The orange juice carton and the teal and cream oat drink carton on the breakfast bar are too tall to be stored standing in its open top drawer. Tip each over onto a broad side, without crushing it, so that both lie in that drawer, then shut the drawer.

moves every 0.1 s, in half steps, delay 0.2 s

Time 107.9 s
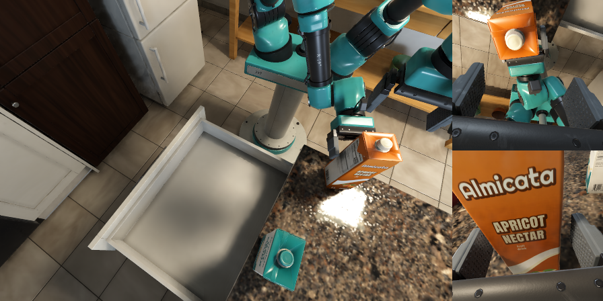C564 R583627305490514401400500510094 L579582309500600501409500542094

R498506473
R499506483
hold
hold
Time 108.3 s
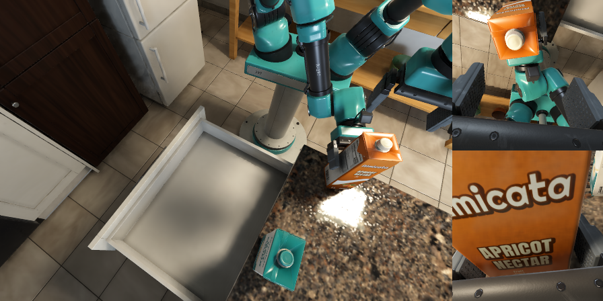C564 R582630298490514401400500510094 L579582309500600501409500542094

R499498501500500500493
hold
hold
R500500500500500500493
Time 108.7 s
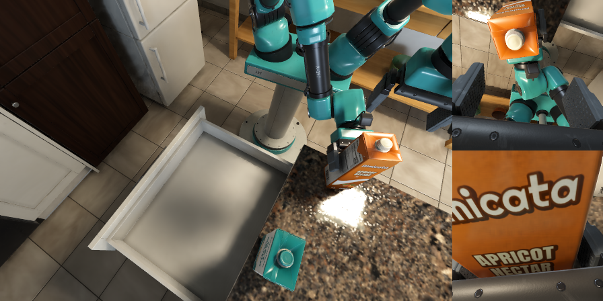C564 R582630297490514401400500510092 L579582309500600501409500542094

hold
R500500500500500500493
hold
R500500500500500500493
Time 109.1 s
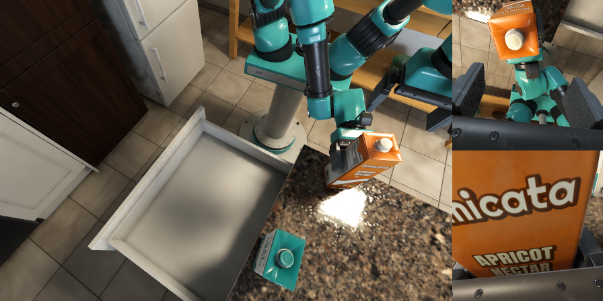C564 R582630297490514401400500510080 L579582309500600501409500542094

hold
hold
hold
R500500500500500500493
R500500500500500500504
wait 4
R492488500501502499500
R483478501503504500500
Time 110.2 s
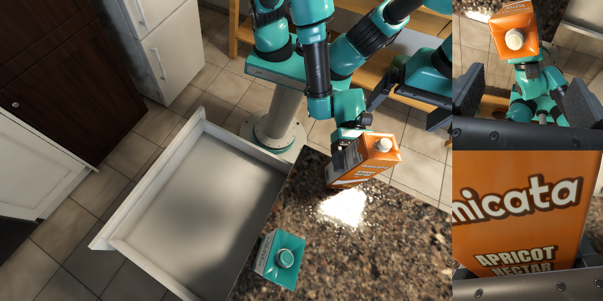C564 R582630297490514401400500510070 L579582309500600501409500542094

R466468504509508503500
R451470509516512504500
R430468514519518504500
R417474515524520503500
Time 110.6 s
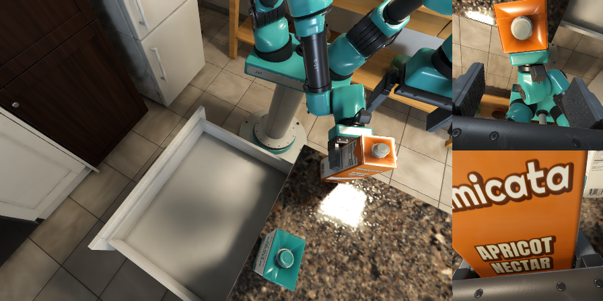C564 R577626298486519403401498514070 L579582309500600501409500542094

R413480514527520503500
R414488513527520501500
R416492514528520499500
R417492513528520499500
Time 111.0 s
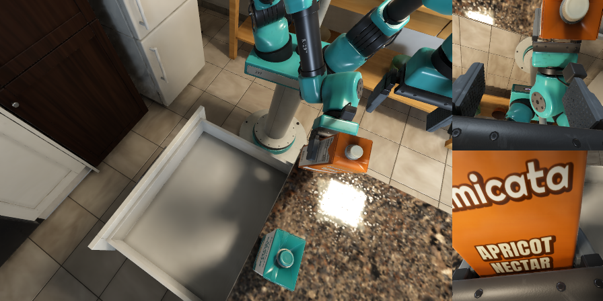C564 R558622301472537412404492527070 L579582309500600501409500542094

R421496511530518498500
R428498509531518496500
R432498508530516495500
R439500506528514493500
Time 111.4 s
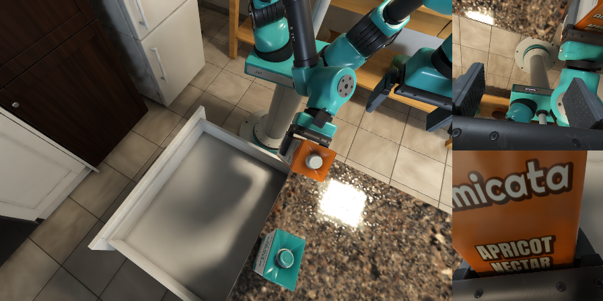C564 R541623303461557427408486538070 L579582309500600501409500542094

R444502505527514492500
R448504503525514491500
R449506502525514491500
R453508500525512488500
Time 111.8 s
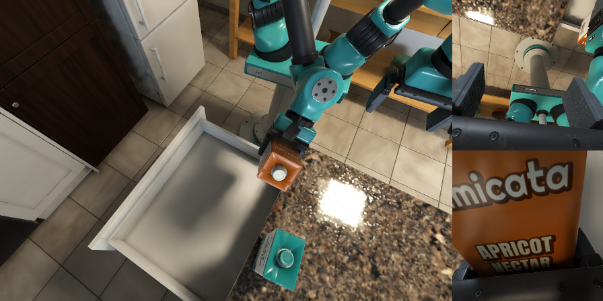C564 R527624304459573446412482544070 L579582309500600501409500542094

R458510499526510484500
R460512498526510484500
R463518496526510481500
R466522493525510479500
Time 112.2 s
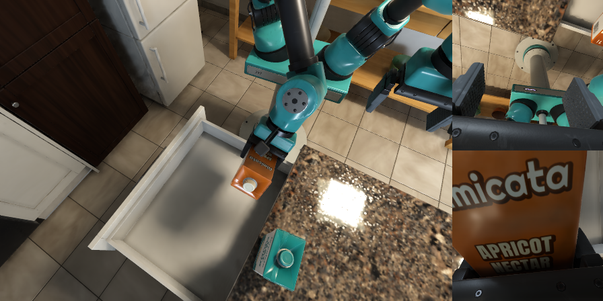C564 R517628304464587466414483547070 L579582309500600501409500542094

R473528491525508477500
R478536488523506475500
R483546486522504474500
R490556485520504472500
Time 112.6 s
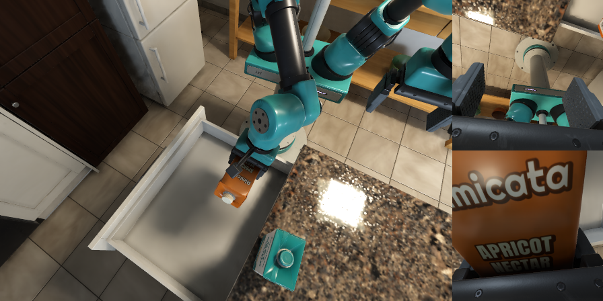C564 R510635303478597486414488550070 L579582309500600501409500542094

R495572485519504474500
R499584483518502475500
R504590484515502481500
R505588489511502488500
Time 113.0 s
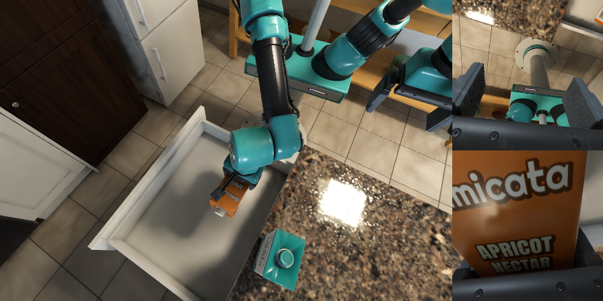C564 R508650300499600503414498551070 L579582309500600501409500542094

R507576493505500494500
R504562496503500497500
R501546499503500500500
R501538499
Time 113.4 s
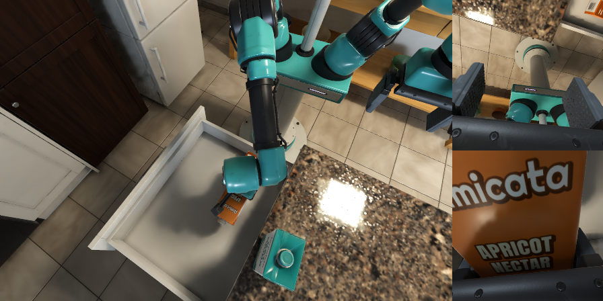C564 R509669297507599510414501551070 L579582309500600501409500542094

R501528499
R500522500501500499500
R500514500
R500514500
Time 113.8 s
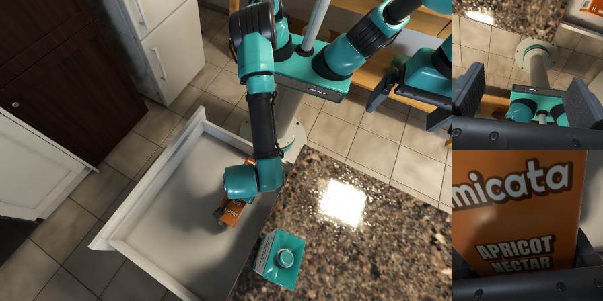C564 R510678297507599511414500551070 L579582309500600501409500542094

R500512500501502501500
R499510499
R500502500
R500496500
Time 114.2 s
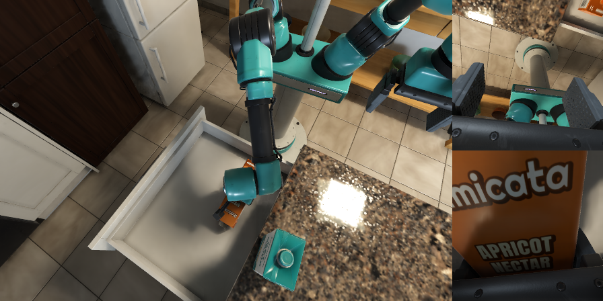C564 R510683297507599512414500552070 L579582309500600501409500542094

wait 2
R500494500
R500498500
R500504500
R500506500
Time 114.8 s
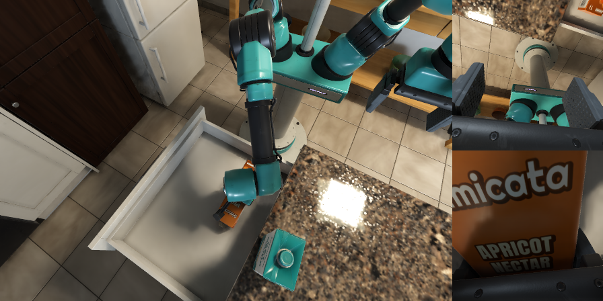C564 R510684297507599512414500552070 L579582309500600501409500542094

R500504500
R500504500
R500504500
R500508500
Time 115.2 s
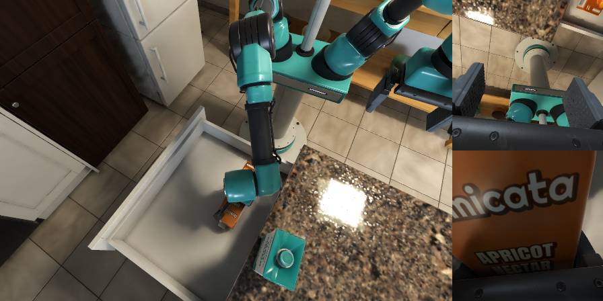C564 R510686297507599512414500552071 L579582309500600501409500542094

R500508500
R500494500500500500500
hold
hold
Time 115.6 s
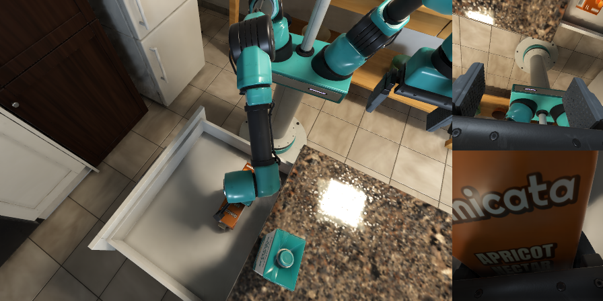C564 R510687297508599512414500552070 L579582309500600501409500542094

hold
hold
hold
R500500500500500500524
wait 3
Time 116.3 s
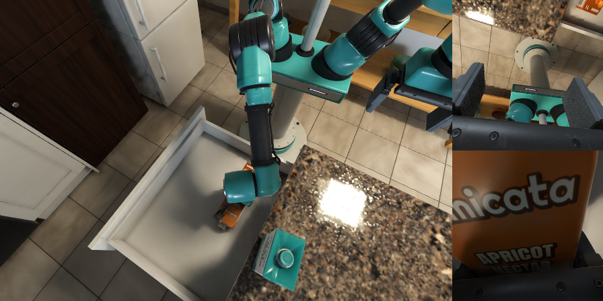C564 R510687297508599512414500552075 L579582309500600501409500542094

hold
hold
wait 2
R500482500 L490510493497504509500
R500460500 L478520485494506519500
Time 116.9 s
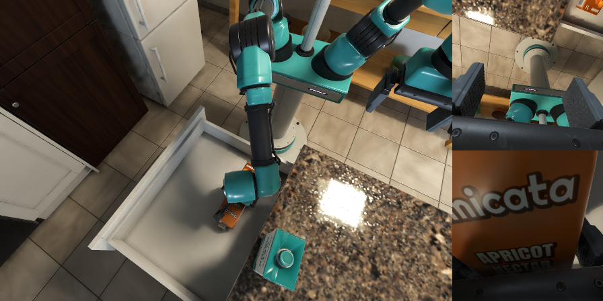C564 R510687297508599512414500552094 L579582309500600501409500542094

R499440499 L470528480490508526500
R497432503 L465532478485510530500
R488422516 L465532478483510533500
R477420533 L465530478483508533500
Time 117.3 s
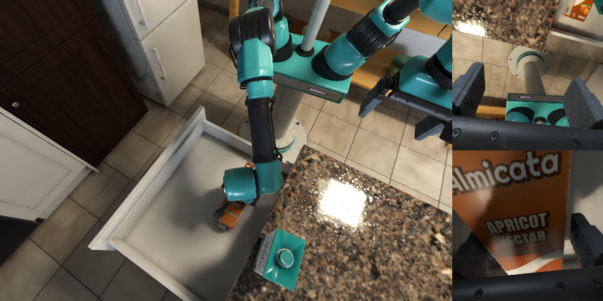C564 R510680297508599512414500552094 L575586306488599497412491546094

R463430551 L464530477481508532500
R453440562 L464532477480506533500
R446448570 L464532477478504532500
R447454571 L465532478477502530500
